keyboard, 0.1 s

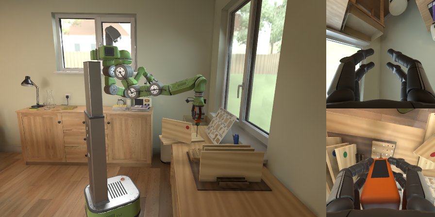R 241 327 1255, -1 100 -1, -17 0 99, 30, tips 18 -22 145, 18 24 146, -18 26 146, -18 -24 145. L -82 174 2163, 57 64 51, -66 0 75, 30, tips 19 23 147, 18 -23 146, -18 -23 146, -18 23 146. Base. Camera 1362, 0 20 98, 100 -1 0

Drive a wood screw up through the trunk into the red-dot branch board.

R> a5 f19 w2 x15 middle 0 0 1
